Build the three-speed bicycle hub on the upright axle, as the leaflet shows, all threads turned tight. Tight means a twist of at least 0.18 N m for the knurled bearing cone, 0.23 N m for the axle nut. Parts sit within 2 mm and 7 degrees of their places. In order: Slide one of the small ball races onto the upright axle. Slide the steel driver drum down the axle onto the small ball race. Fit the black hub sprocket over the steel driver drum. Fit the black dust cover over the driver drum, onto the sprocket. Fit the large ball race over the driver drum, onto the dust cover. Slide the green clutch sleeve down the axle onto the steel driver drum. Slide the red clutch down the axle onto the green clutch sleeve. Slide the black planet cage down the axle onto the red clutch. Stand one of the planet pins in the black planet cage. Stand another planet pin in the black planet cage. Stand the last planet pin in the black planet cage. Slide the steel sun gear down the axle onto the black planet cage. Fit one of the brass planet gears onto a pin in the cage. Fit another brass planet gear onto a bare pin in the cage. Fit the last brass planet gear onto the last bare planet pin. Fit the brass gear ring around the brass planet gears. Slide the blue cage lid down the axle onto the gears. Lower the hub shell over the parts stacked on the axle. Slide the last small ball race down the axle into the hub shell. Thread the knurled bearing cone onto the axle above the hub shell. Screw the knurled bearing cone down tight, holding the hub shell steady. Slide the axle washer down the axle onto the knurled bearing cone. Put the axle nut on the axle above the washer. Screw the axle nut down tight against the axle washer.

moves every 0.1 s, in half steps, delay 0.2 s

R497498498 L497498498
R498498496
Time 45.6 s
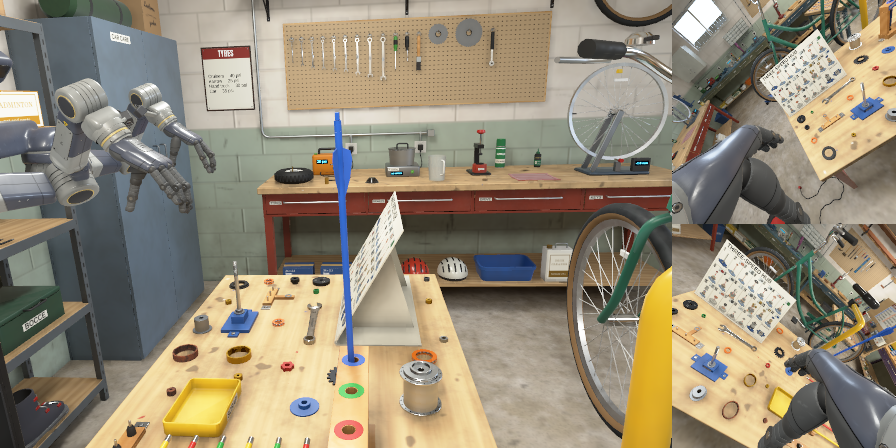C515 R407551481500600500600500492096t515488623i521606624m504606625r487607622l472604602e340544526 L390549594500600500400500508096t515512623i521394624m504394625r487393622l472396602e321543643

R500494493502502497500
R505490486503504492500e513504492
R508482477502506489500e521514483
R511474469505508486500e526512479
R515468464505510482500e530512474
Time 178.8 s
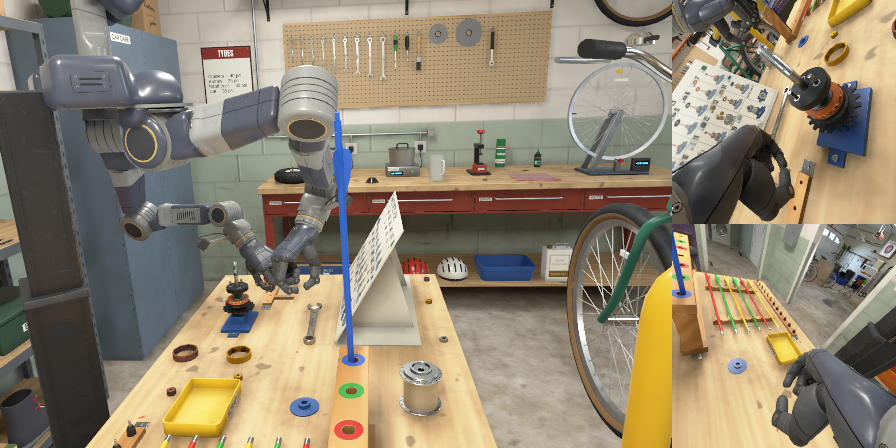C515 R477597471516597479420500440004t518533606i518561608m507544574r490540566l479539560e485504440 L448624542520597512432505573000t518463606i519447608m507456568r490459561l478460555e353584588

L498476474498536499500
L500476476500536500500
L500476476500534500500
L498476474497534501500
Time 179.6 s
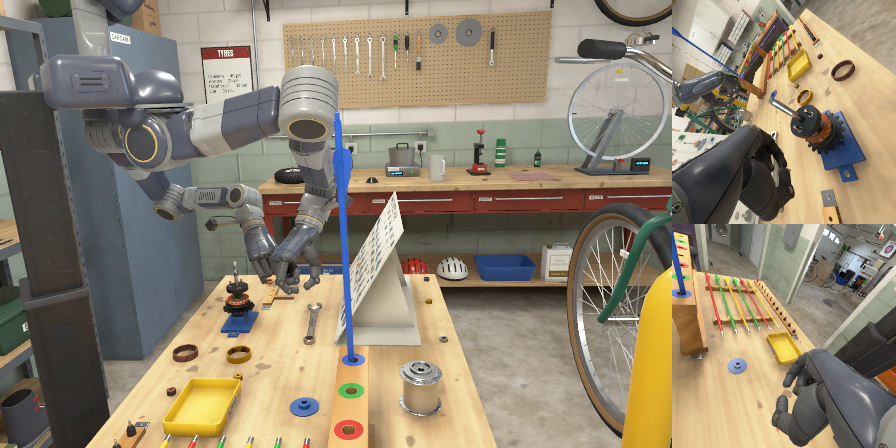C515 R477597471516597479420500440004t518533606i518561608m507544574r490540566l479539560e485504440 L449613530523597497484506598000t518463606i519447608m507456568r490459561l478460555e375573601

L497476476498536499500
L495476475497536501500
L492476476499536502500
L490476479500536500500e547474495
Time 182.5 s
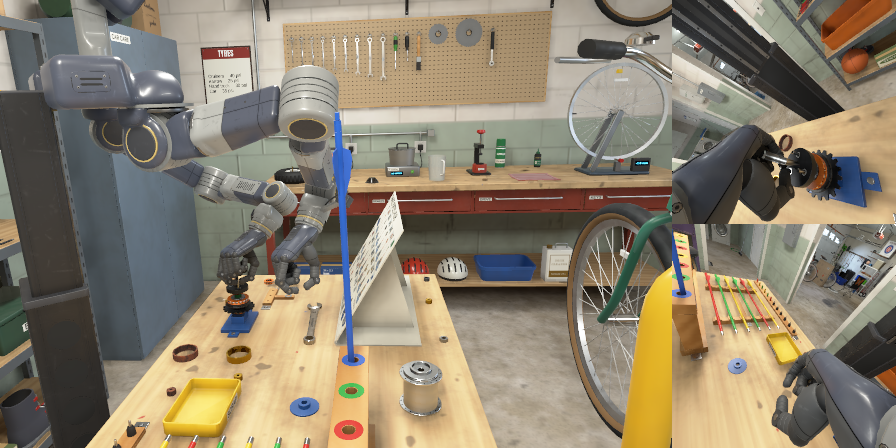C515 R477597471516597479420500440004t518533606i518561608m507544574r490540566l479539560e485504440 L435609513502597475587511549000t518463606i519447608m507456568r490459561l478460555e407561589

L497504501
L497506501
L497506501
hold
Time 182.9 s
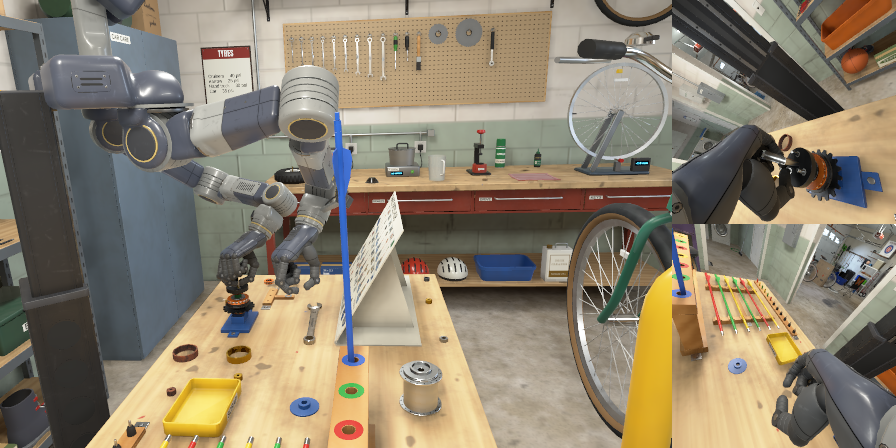C515 R477597471516597479420500440004t518533606i518561608m507544574r490540566l479539560e485504440 L435610513502597476587511549000t517463606i519447608m507456568r490459561l478460555e407561589

hold
hold
L497500501
hold
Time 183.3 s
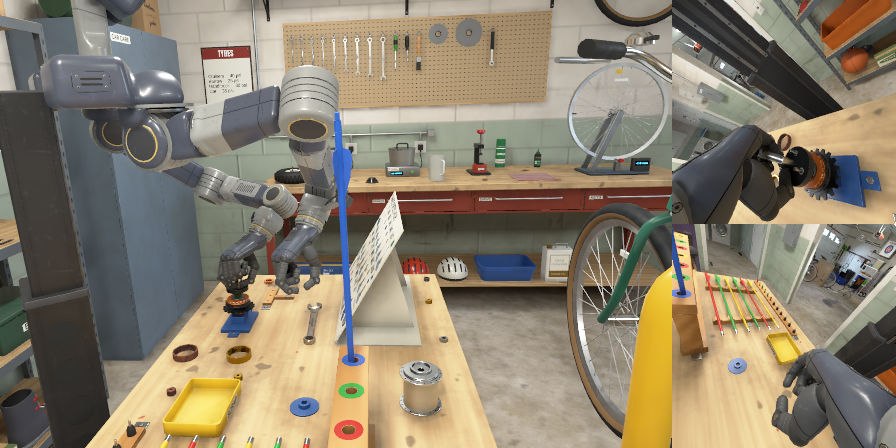C515 R477597471516597479420500440004t518533606i518561608m507544574r490540566l479539560e485504440 L435611513502597476587511549000t517463606i519447608m507456568r490459561l478460555e406561589

Lt500499500i500501500
L497498501t500501500i500499500
Lt500503500i500498500
Lt500504501i500496500
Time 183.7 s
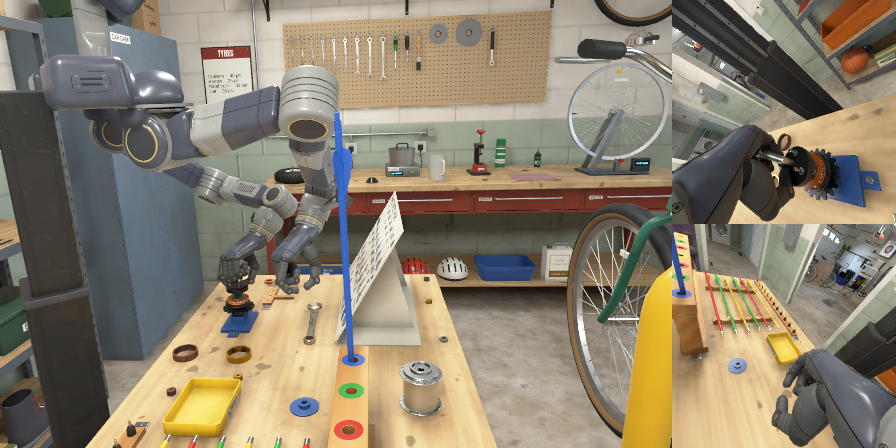C515 R477597471516597479420500440004t518533606i518561608m507544574r490540566l479539560e485504440 L435611513502597476587511549000t517463606i519446608m507456568r490459561l478460555e406561589

Lt500505500i499495500
Lt500502500i499494500m500500502r500500502l500500502
Lm500500503
R500494507500504500500 L497490501i500498500
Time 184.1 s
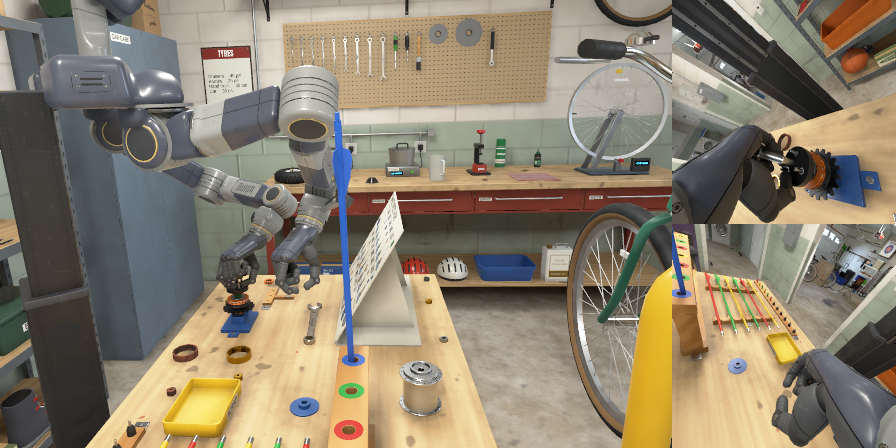C515 R477597471516597479420500440004t518533606i518561608m507544574r490540566l479539560e485504440 L435611513502597476587511549002t517467606i519443608m507456568r490459561l478460555e407561589

R505490518500508500500 L498478499l500501501
R511480537500516500500 L501466491m500500502r500500502e514482500
R519472554500524500500 L507458483m500500502l501501502e523476494
R524466565500530500500e511496537 L511454488500496500500m500500503r500500502l501500502
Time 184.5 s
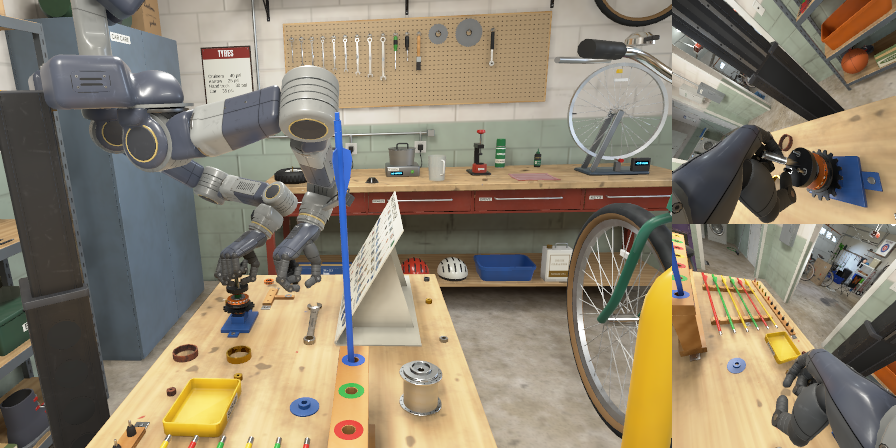C515 R478595473514597479418500443004t518533606i518561608m507544574r490540566l479539560e486505441 L436608513502597476587511549005t517467606i518439608m507456571r490459563l478460557e408559589

R527462571500536500500e511494541 L509454501500490500500t500502500i499498500r500500502
R528458577501536498500 L508446520498482499500t500506501i499495500l500500501
R527458578501536498500 L509436540498474499500t500505501r500501501
R525458577500536500500 L509424554500468500500t500503500
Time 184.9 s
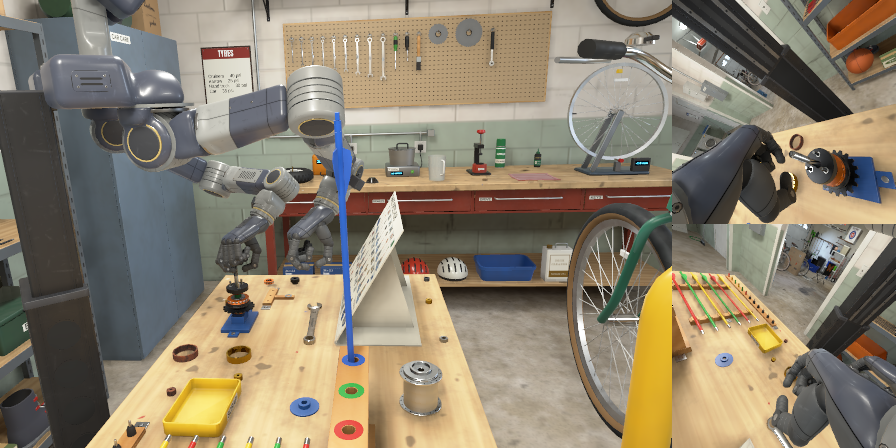C515 R483589486509597476408500462004t518533606i518561608m507544574r490540566l479539560e488504448 L438599511503597476585511552005t517468606i518439608m507456574r490459565l479461559e410556589

R525458577500536500500e508500549 L508418559500466500500e472474551
R525456577500536500500e505496549 L511414558500464500500e472468551
R523456576500536500500e504498548 L511412558500464500500e471468546
R521456577501536498500e504500548 L510414560500464500500e472468541
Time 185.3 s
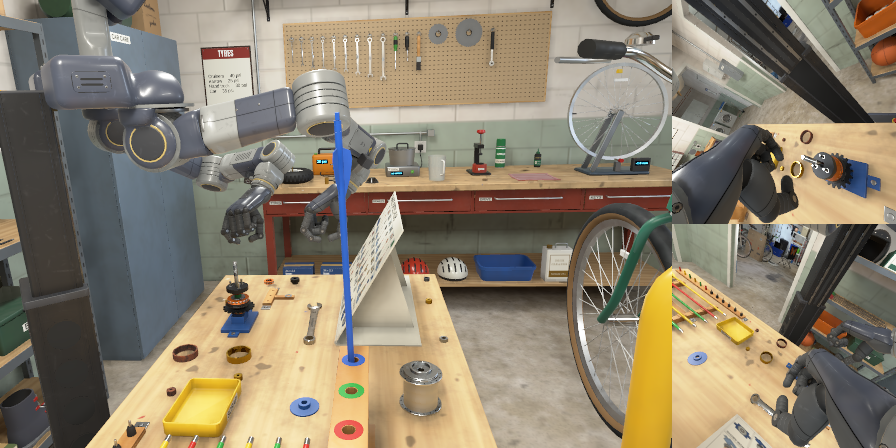C515 R489579503502597474401500489004t518533606i518561608m507544574r490540566l479539560e490504457 L441583522509597477571510570012t517472607i517434608m507456574r490460566l478461559e404552600

R519454576499536497500e501498549 L509416562500464500500e471468539
R518452577500536500500e499498552 L508420563500464500500e470468538
R517450579500536500500 L506426567500464500500e465468537
R515450578501536498500 L502434572500464500500e459472535
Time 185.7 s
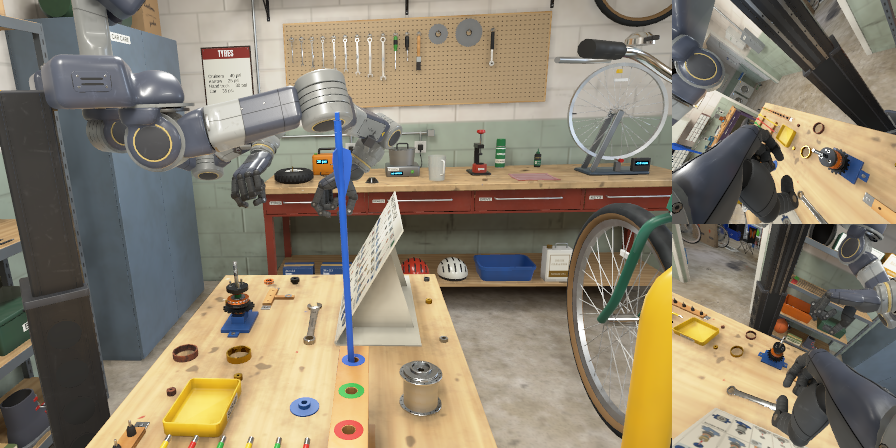C515 R494569520495597474401500517004t518533606i518561608m507544574r490540566l479539560e490503467 L444564535515597480548510587012t517472606i517434608m507456574r490460566l478461559e397545610

R512450578501536498500 L501440578500464500500e456474533
R508452573501532498500 L497448580500464500500e450478531
R505456564501528498500e493510546 L494456583500462500500e446482526
R504466548500522500500 L490464590500462500500e443486524
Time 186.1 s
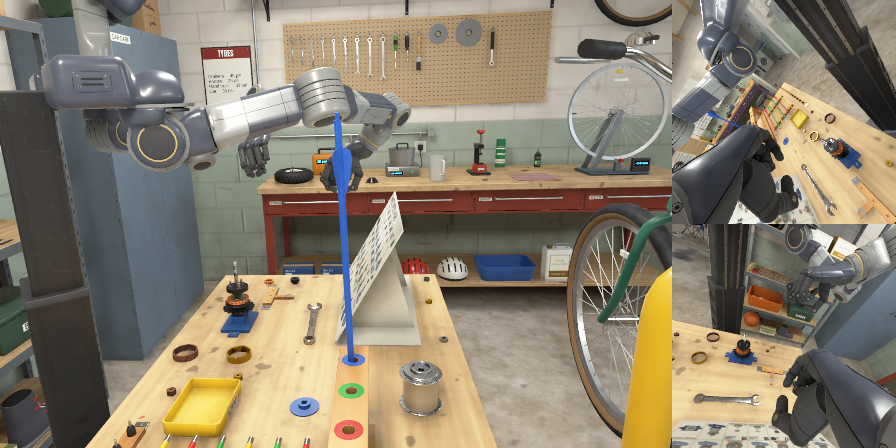C515 R498558538488597477410500544004t518533606i518561608m507544574r490540566l479539560e489502478 L446549552520597485522511597012t517472606i517434608m507456574r490460566l478461559e388539618

R501478530500516500500 L486472592502464501500e439490522
R498488513 L483480597502464501500e440494517
R496494502501502498500 L480488600500464500500e439502512
L478496601500466500500e437506508
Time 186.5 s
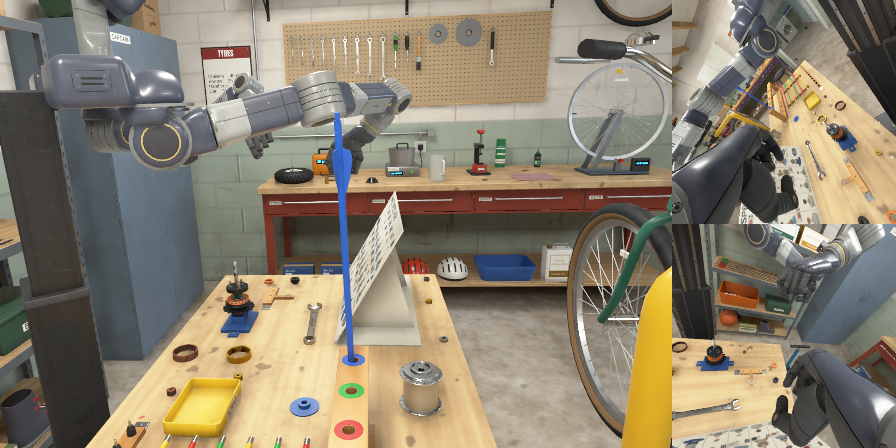C515 R500551550484596479419500559004t518533606i518561608m507544574r490540566l479539560e488503486 L444540572523597491494511599012t517472606i517434608m507456574r490460566l478461559e375536623

L475502601500468500500e439506505
L475506601502468501500e446504502
L475510601502468501500e454502500
L476510600502470501500e460502499
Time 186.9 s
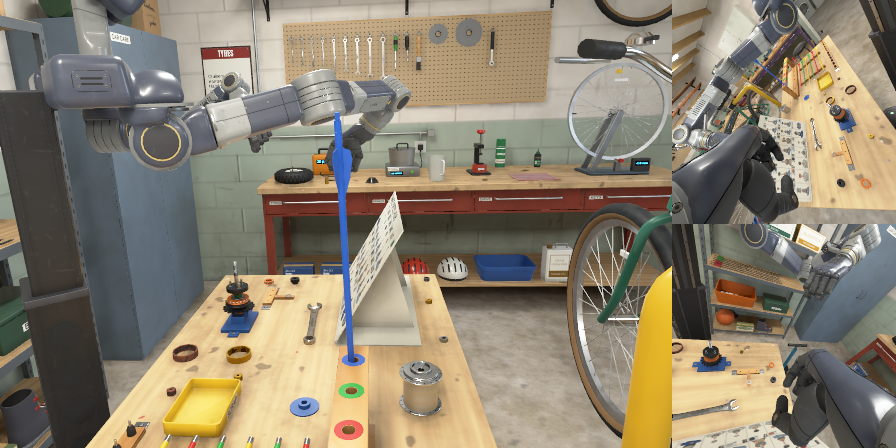C515 R499550551485597479420500560004t518533606i518561608m507544574r490540566l479539560e487502486 L440539595525597497468512594012t517472606i517434608m507456574r490460566l478461559e361537625

L474510599503470499500e462498499
L473510600501468498500e465496498
L473510600500468500500
L476510600502468501500
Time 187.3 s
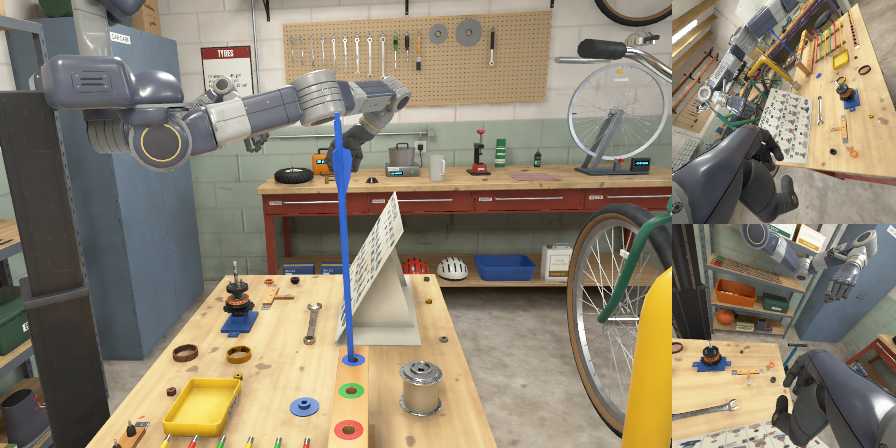C515 R499550551485597479420500560004t518533606i518561608m507544574r490540566l479539560e487502486 L434542621524597504444511582012t517472606i517434608m507456574r490460566l478461559e348537625

R499500497 L476508600503468499500
R499500497 L476508600503468499500e487486501
L474508599502470501500e492478504
L477508591500472500500e499482504
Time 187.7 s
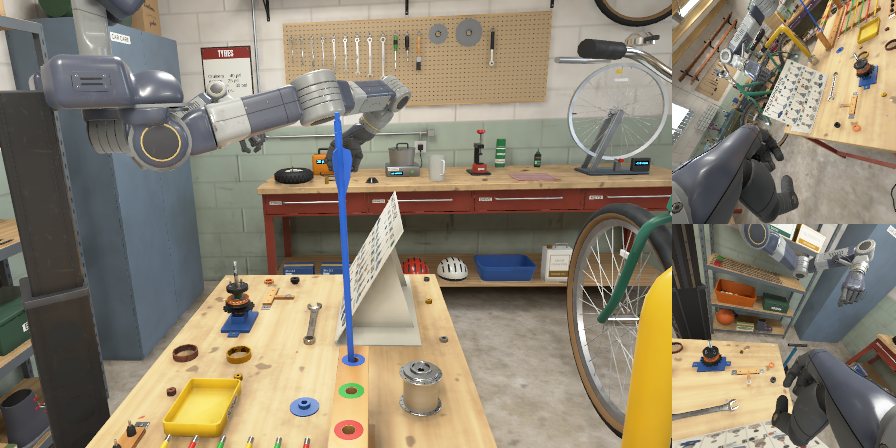C515 R499550551485597479420500560004t518533606i518561608m507544574r490540566l479539560e487502486 L429544642523597509427511568012t517472606i517434608m507456574r490460566l478461559e345537625

L481506579500474500500e505486503
L485502558503480499500e505488503
L490502537503488499500
L495500518502494501500
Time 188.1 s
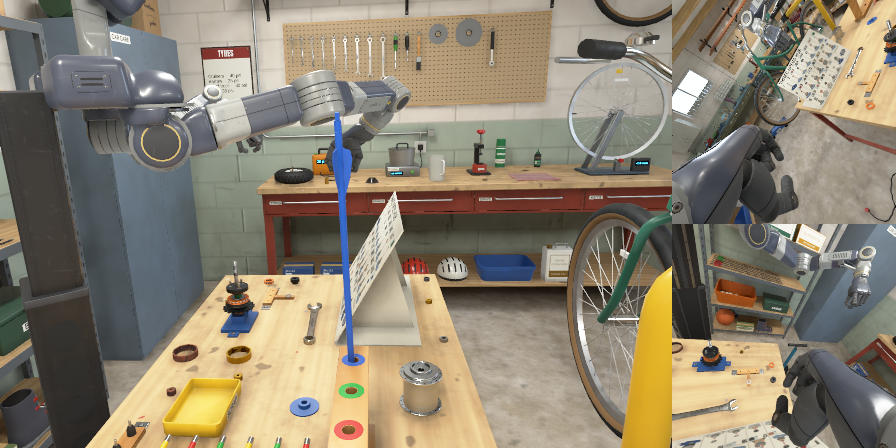C515 R499550551485597479420500560004t518533606i518561608m507544574r490540566l479539560e487502486 L424546663520597513414511550012t517472606i517434608m507456574r490460566l478461559e344533625

hold
hold
hold
hold
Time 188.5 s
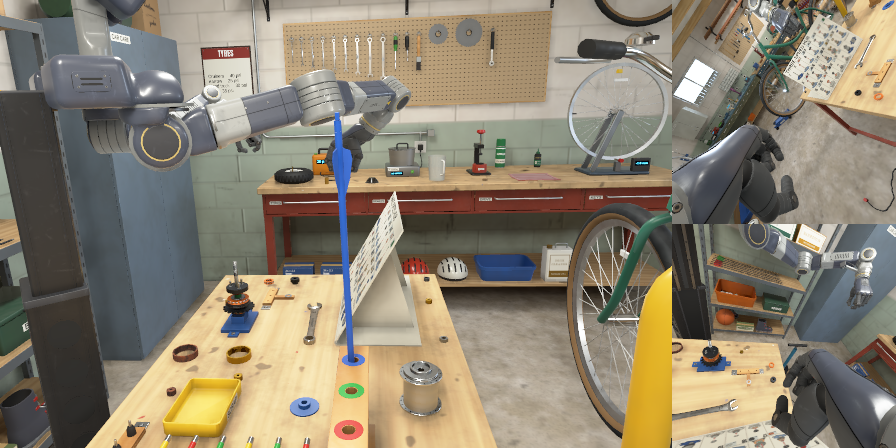C515 R499550551485597479420500560004t518533606i518561608m507544574r490540566l479539560e487502486 L422547669519597515411511545012t517472606i517434608m507456574r490460566l478461559e344532626

L499498494
R498500492 L500498493
L500498493
R499498494
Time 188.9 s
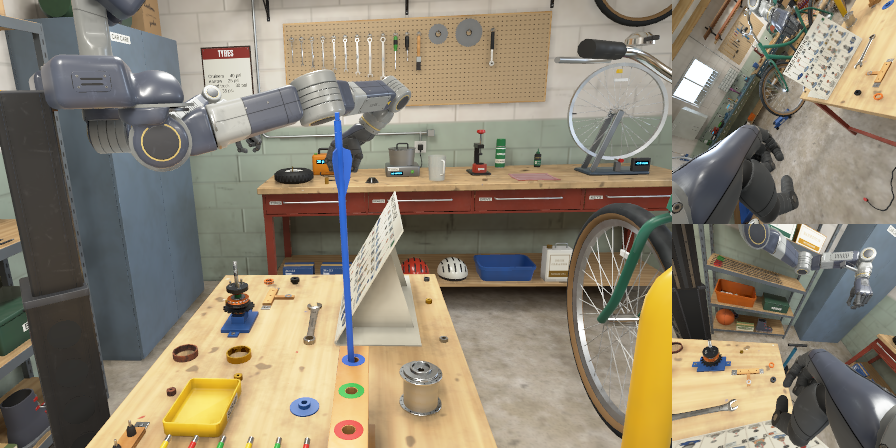C515 R499550551485597479420500560004t518533606i518561608m507544574r490540566l479539560e488502485 L422547669519597515411510545012t517472606i517434608m507456574r490460566l478461559e344532626

hold
hold
B500500499
B502501493
B506501483
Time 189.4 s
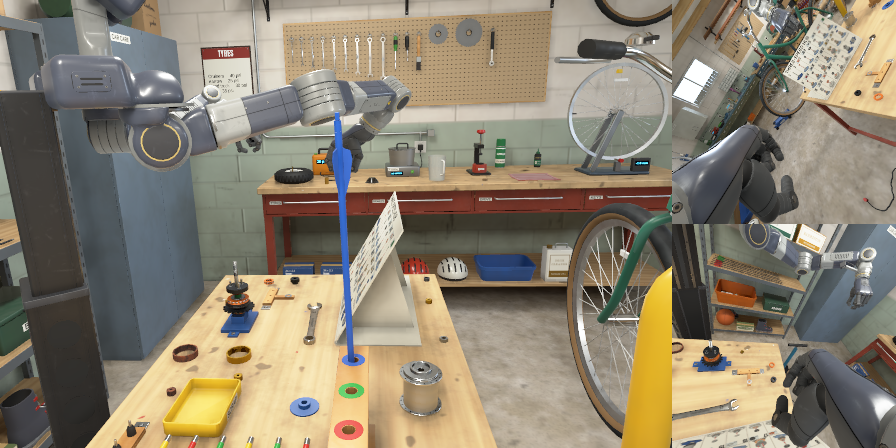C515 R499550551485597479420500560004t518533606i518561608m507544574r490540566l479539560e488502485 L422547668519597515411510545012t517472606i517434608m507456574r490460566l478461559e344532625

L502498497 B510502471
B513502460
B516503450
B518503442
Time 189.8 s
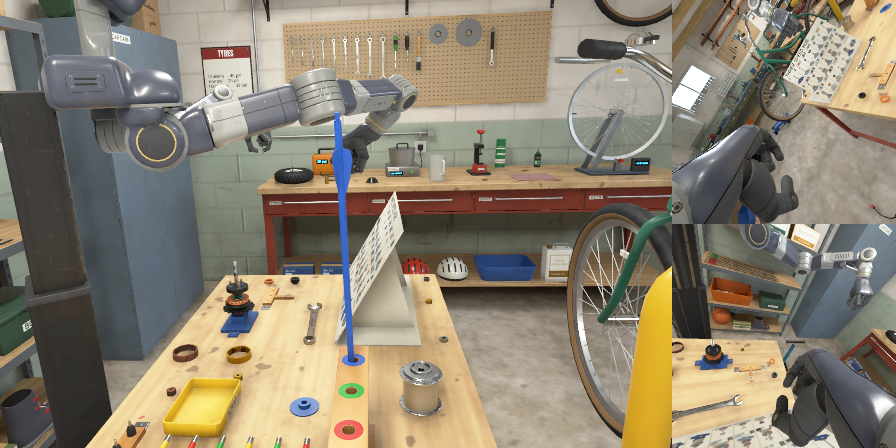C515 R504550544484597480424500565004t518533606i518561608m507544574r490540566l479539560e488502481 L435547667520597514415511551012t517472606i517434608m507456574r490460566l478461559e352532628

B521504435
B522504429
B523504425
B524504424
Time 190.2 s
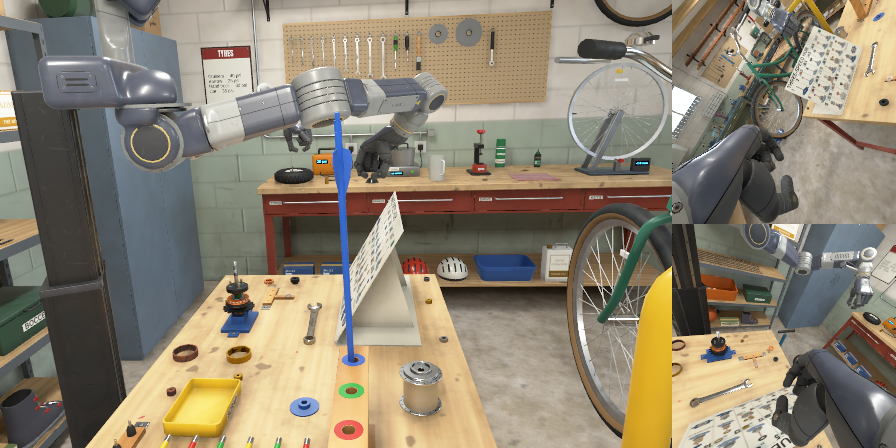C515 R517550524480597484437500578004t518533606i518561608m507544574r490540566l479539560e490502466 L472547658522597510426510566012t517472606i517434608m507456574r490460566l478461559e381532635

B525504425
B524504427
B522503431
B520503436
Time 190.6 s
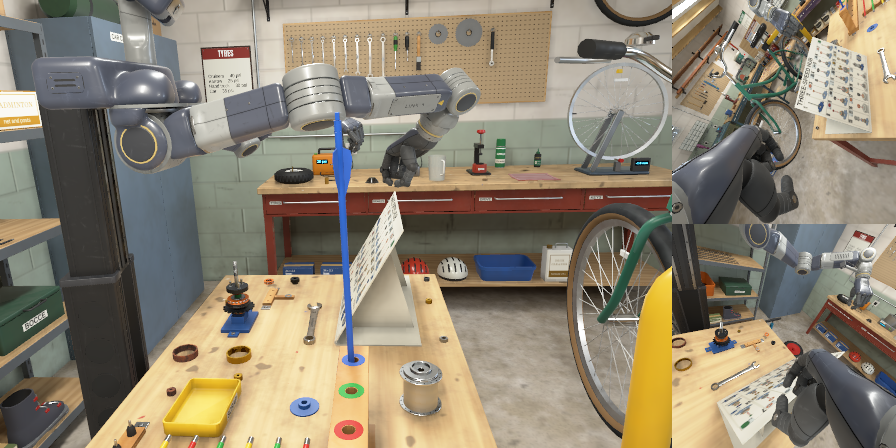C515 R528550496477597489457500590004t518533606i518561608m507544574r490540566l479539560e487502447 L515547637524597504443510582012t517472606i517434608m507456574r490460566l478461559e421532636

B518503444
B515503452
B512502462
B508502473
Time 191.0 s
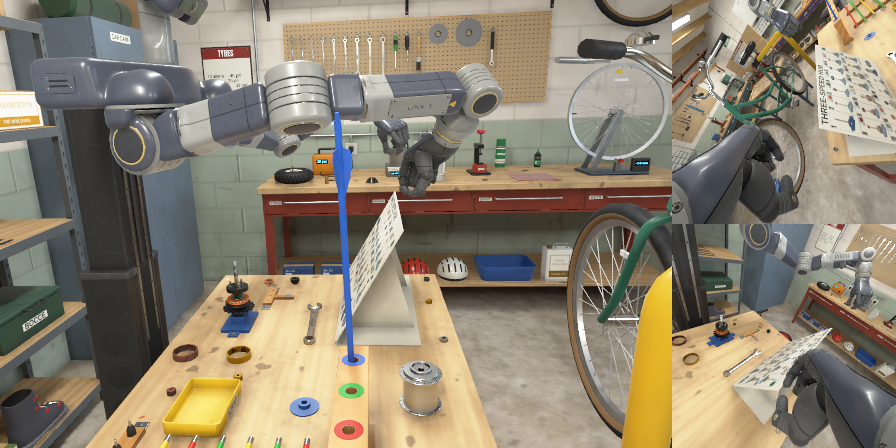C515 R531550473475597493475500597004t518533606i518561608m507544574r490540566l479539560e481502430 L545547613524597500459510591012t517472606i517434608m507456574r490460566l478461559e453532630

B504501485
hold
R493498500500500500500
hold
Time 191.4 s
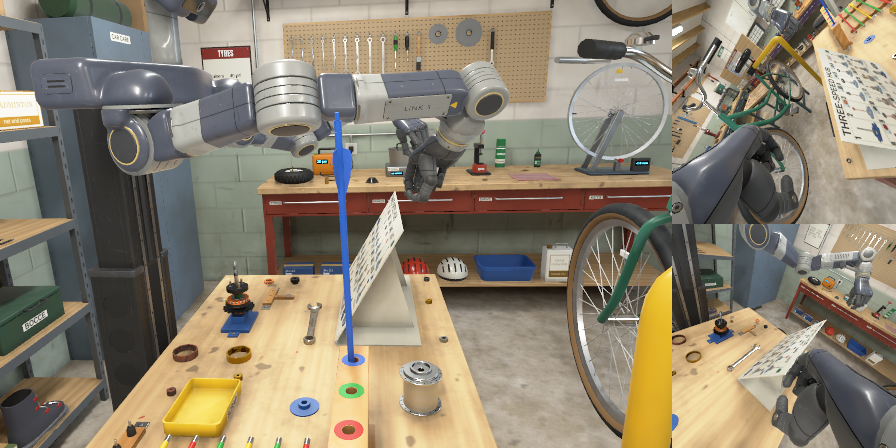C515 R531551464475597495482500598004t518533606i518561608m507544574r490540566l479539560e477502424 L555547602524597498466510593012t517472606i517434608m507456574r490460566l478461559e467532625

hold
hold
hold
hold
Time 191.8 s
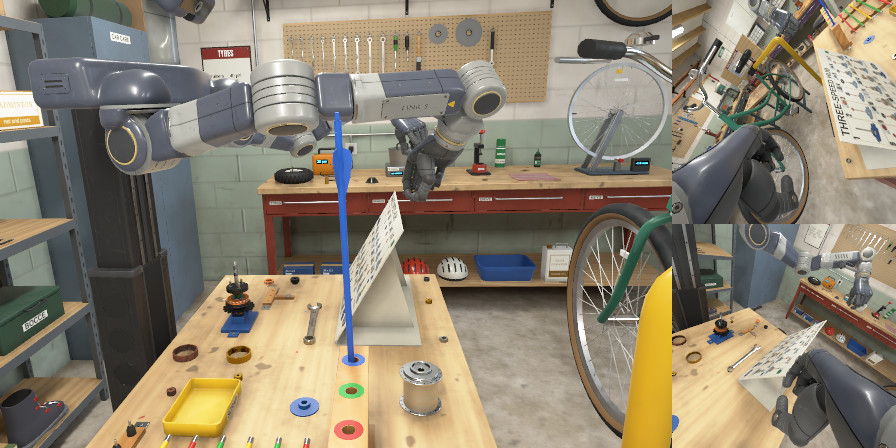C515 R531550464475597495482500598004t518533606i518561608m507544574r490540566l479539560e478502424 L554547603524597498466510593012t517472606i517434608m507456574r490460566l478461559e467532624

hold
hold
R496502499 L497502498
R497510498e506514506 L498510496e505510496
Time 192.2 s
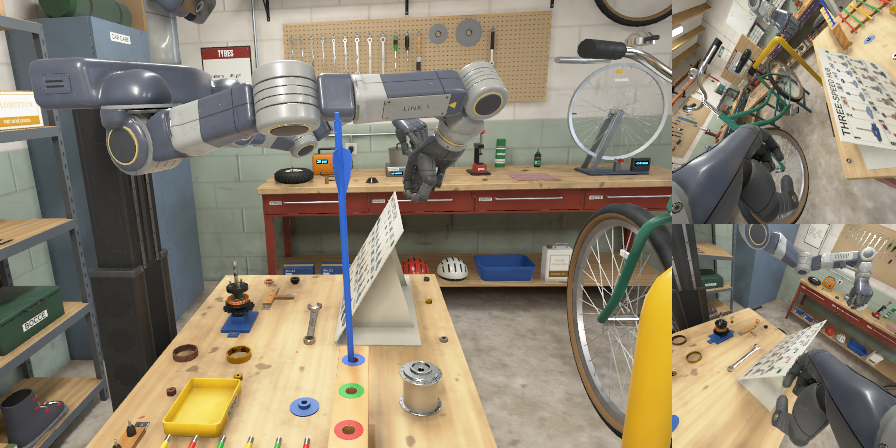C515 R531550464475597495482500598004t518533606i518561608m507544574r490540566l479539560e478502424 L554547603524597498466510593012t517472606i517434608m507456574r490460566l478461559e467532624

R497520498e503526507 L498518496e505520496
R497528498e503534507 L497526498e504528498
R497536498e504540505 L498534499e504534498
R496542499e504544505 L498542499e504540498
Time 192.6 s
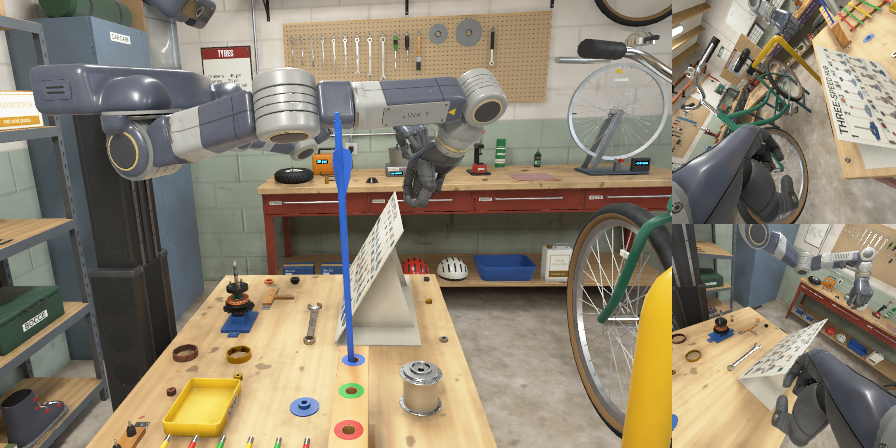C515 R531555464475597495482500598004t518533606i518561608m507544574r490540566l479539560e478507424 L554551603524597498466510593012t517472606i517434608m507456574r490460566l478461559e468537624

R496550499e504550505 L497550498e502546497
R497550498e504550505 L497550498e502548497
R497546498e504548505 L497544498e502544497
R497542498e504546505 L497540498e504542498
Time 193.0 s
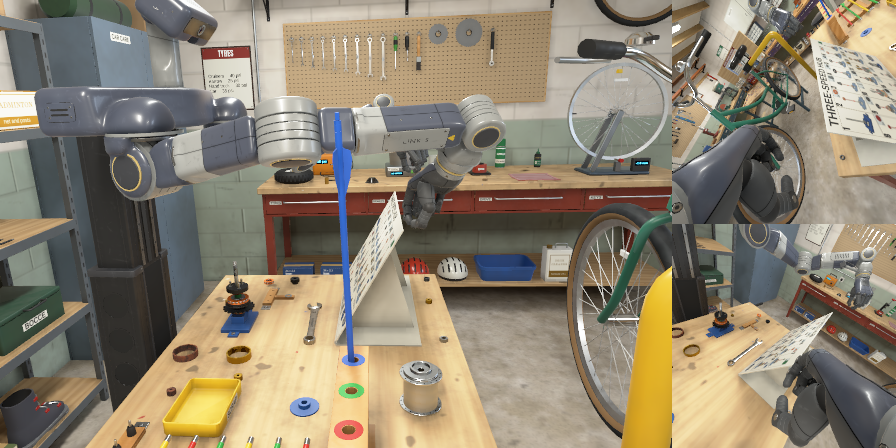C515 R531564464475597495481500598004t518533606i518561608m507544574r490540566l479539560e478514424 L554561603524597498466510593012t517472606i517434608m507456574r490460566l478461559e467544624

R497540498e504546505 L497538498e504540498
R497538498e504542505 L497536498e504538498
R496536499e504540505 L497534498e504536498
R496538499e504542505 L497536498e504538498
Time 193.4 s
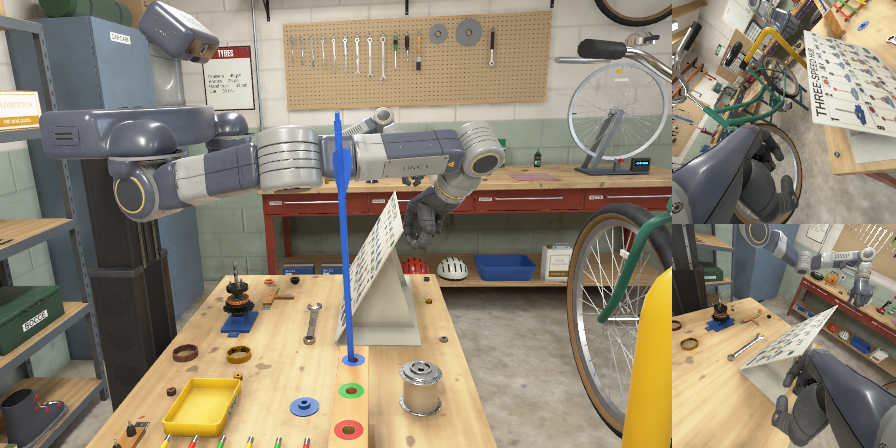C515 R531574464475597495482500598004t518533606i518561608m507544574r490540566l479539560e478524424 L554570603524597498466510593012t517472606i517434608m507456574r490460566l478461559e467554624

R497538498e504542505 L497536498e504538498
R497536498e504540505 L497536498e504536498
R497536498e504540505 L497536498e504536498
R497536498e504540505 L497534498e504536498
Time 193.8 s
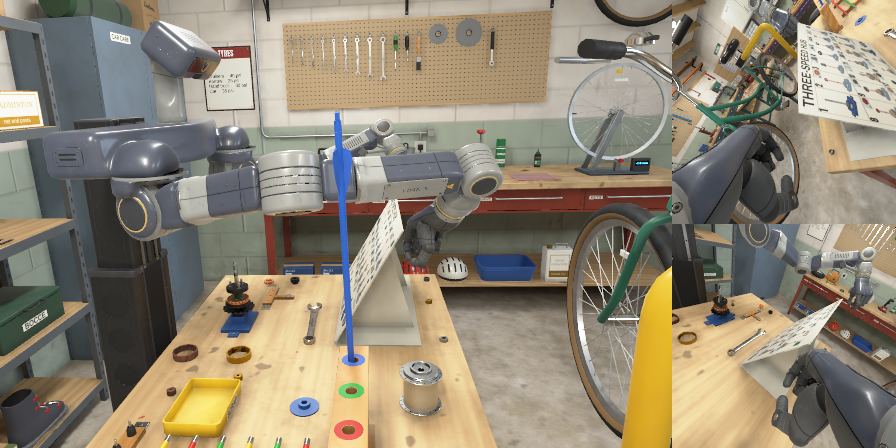C515 R531583464475597495482500598004t518533606i518561608m507544574r490540566l479539560e478533424 L554579603524597498466510593012t517472606i517434608m507456574r490460566l478461559e467562624

R497536498e504540505 L497534498e504536498
R496534499e504540505 L498534499e504534498
R496534499e504540505 L498534499e504534498
R497536498e504540505 L497536498e504536498
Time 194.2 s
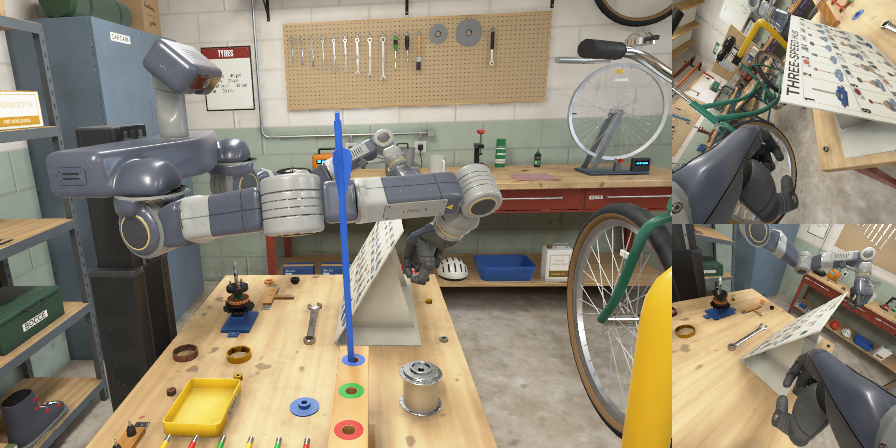C515 R531591464475597495482500598004t518533606i518561608m507544574r490540566l479539560e478541424 L554587603524597498466510593012t517472606i517434608m507456574r490460566l478461559e467571624

R497536498e504540505 L497534498e504536498
R497538498e504540505 L497534498e504536498
R496534499e504538505 L497532498e504534498
R496536499e504540505 L498536499e504536498
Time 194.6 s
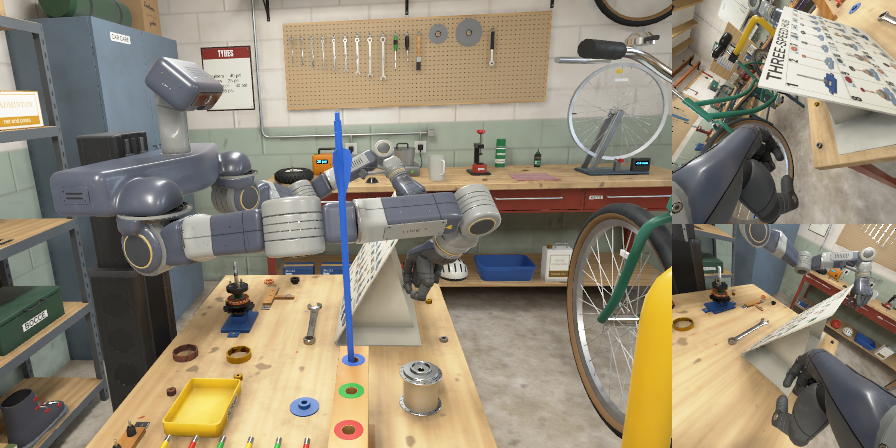C515 R531599464475597495482500598004t518533606i518561608m507544574r490540566l479539560e478549424 L554595603524597498466510593012t517472606i517434608m507456574r490460566l478461559e467579624

R497540498e504544505 L498540499e504540498
R497540498e504544505 L497540498e504542498
R498540499e504544505 L497538498e504540498
R498536499e504540505 L497534498e504536498
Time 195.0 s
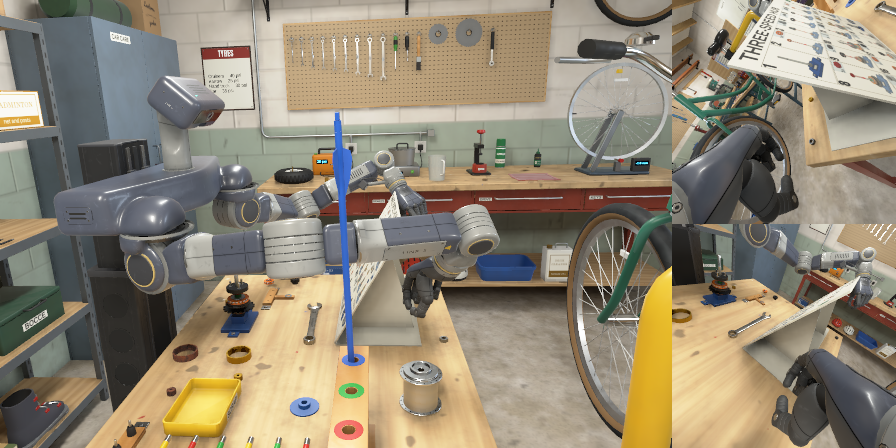C515 R530608464475597495482500598004t518533606i518561608m507544574r490540566l479539560e478558424 L554604603524597498466510593012t517472606i517434608m507456574r490460566l478461559e467587624

R496530499e504536505 L497528498e504532498
R496522499e503532507 L498522499e506526499
R497514498e503524507 L498514499e506518499
hold
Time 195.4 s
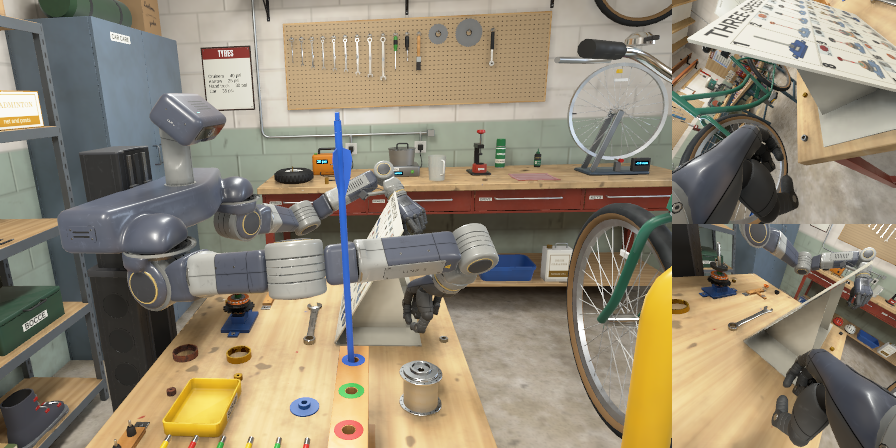C515 R531615464475597495481500598004t518533606i518561608m507544574r490540566l479539560e478566424 L554612603524597498466510593012t517472606i517434608m507456574r490460566l478461559e467596624

hold
hold
hold
hold
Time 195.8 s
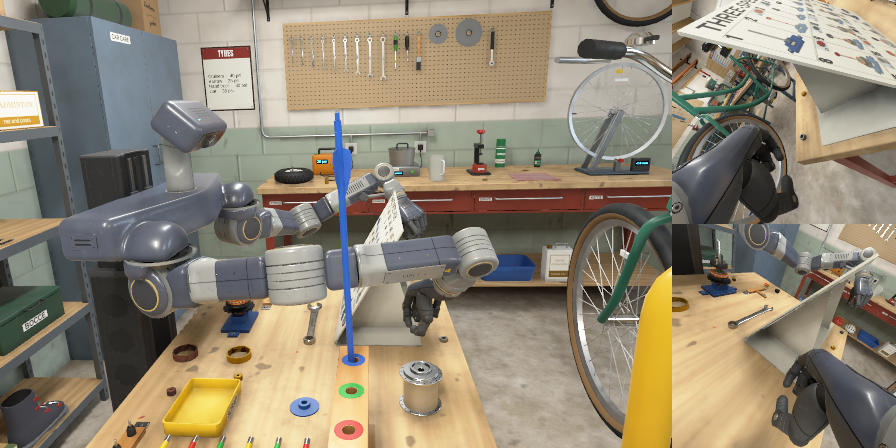C515 R531616464475597495482500598004t518533606i518561608m507544574r490540566l479539560e478568424 L554613603524597498466510593012t517472606i517434608m507456574r490460566l478461559e468598624

L500502493499494509500
L503504488496488517500
L507506483494486523500
L510508482491484528500
L511510481490482529500
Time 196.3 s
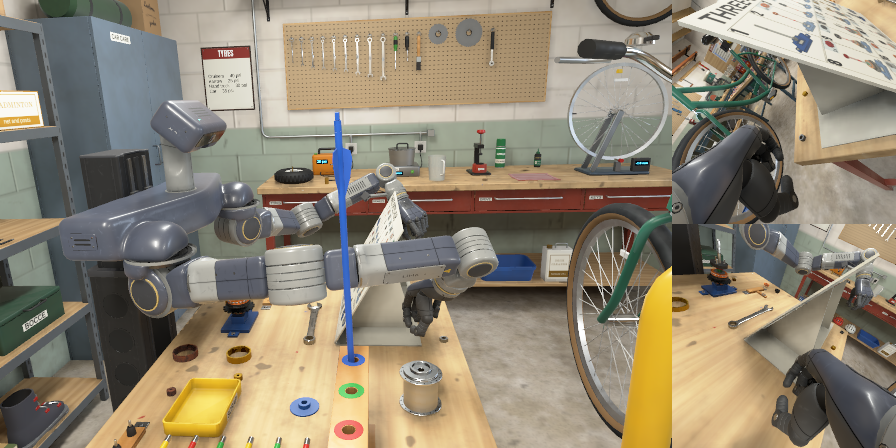C515 R531616464475597495482500598004t518533606i518561608m507544574r490540566l479539560e478569424 L555614601516599497460509591012t517472606i517434608m507456574r490460566l478461559e471596623

L512512479488482528500
L515516478488482525500
L516520480488482525500
L514522476488482525500
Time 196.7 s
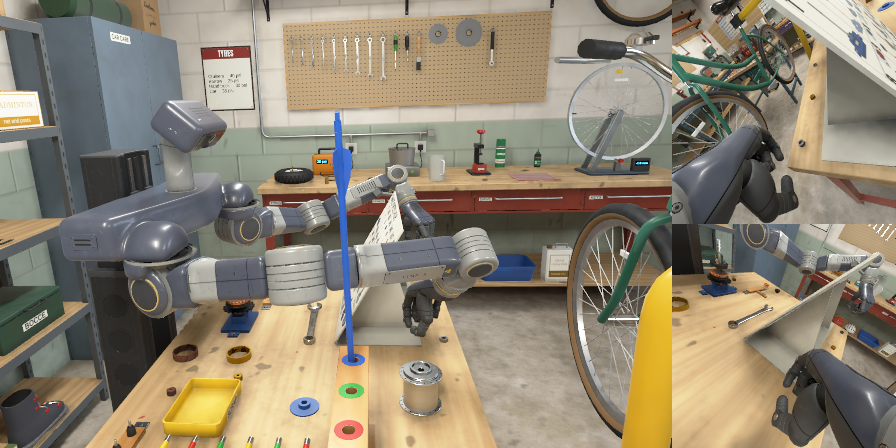C515 R531617464475597495482500598004t518533606i518561608m507544574r490540566l479539560e478569424 L557617597495599489446506584012t517472606i517434608m507456574r490460566l478461559e478594617

L509522472486480524500
L504520469485478522500
L500520468484476520500
L498522467485474519500
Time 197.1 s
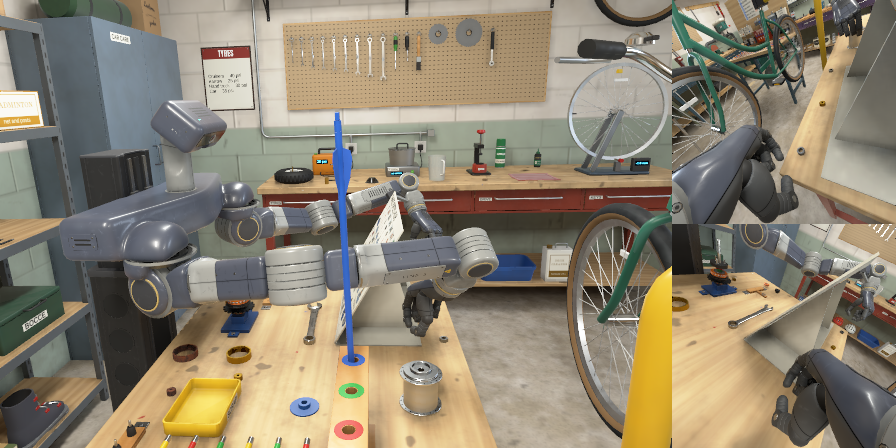C515 R531617464475597495482500598004t518533606i518561608m507544574r490540566l479539560e478569424 L560622591478595476433503574012t517472606i517434608m507456574r490460566l478461559e482595612

L497520469486476517500e491524503
L495516472487480513500
L495512479489484509500
L495504489494492506500
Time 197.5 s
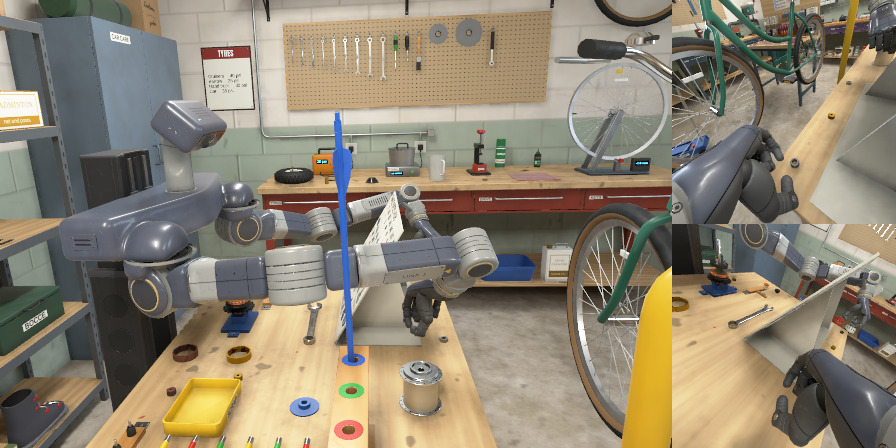C515 R531616464475597495482500598004t518533606i518561608m507544574r490540566l479539560e478568424 L559626584471588463422501562012t517472606i517434608m507456574r490460566l478461559e481599613

hold
hold
hold
L501506491
L501516484
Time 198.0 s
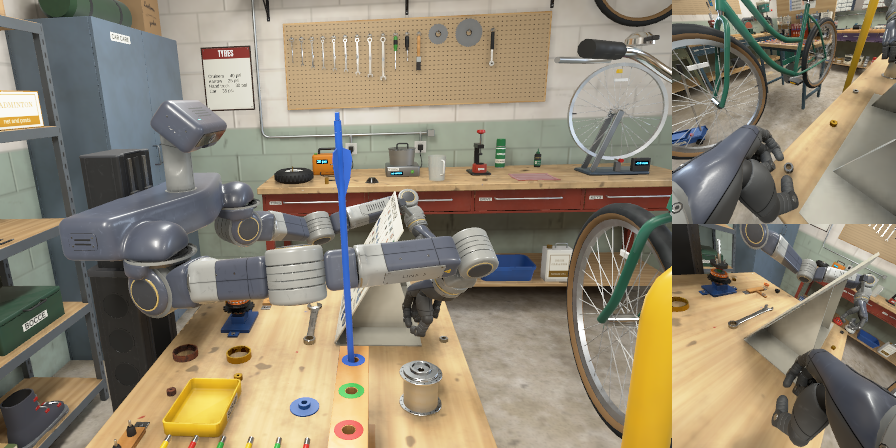C515 R531617464475597495482500598004t518533606i518561608m507544574r490540566l479539560e478568424 L559627582470585456418500557012t517472606i517434608m507456574r490460566l478461559e479602614

L503526478
L503530478
L502528487
L499522494
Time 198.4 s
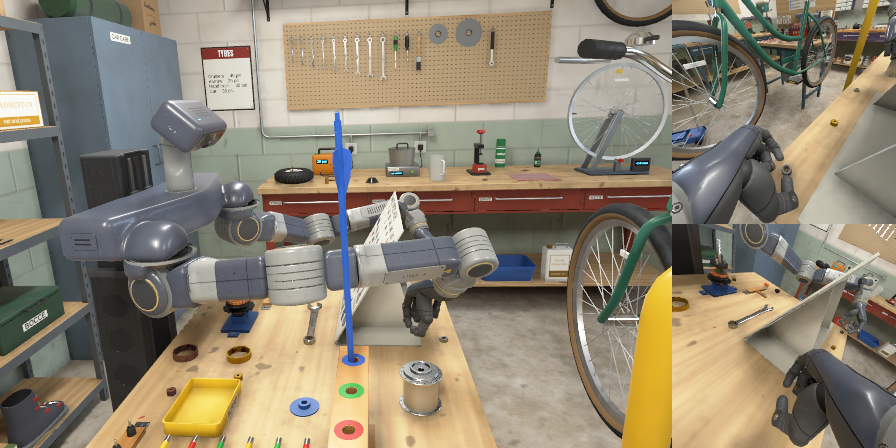C515 R531617464475597495482500598004t518533606i518561608m507544574r490540566l479539560e478568424 L560632578470585456418500557012t517472606i517434608m507456574r490460566l478461559e480605612

hold
L497500498
Lt500496500i501505500
Lt500495500
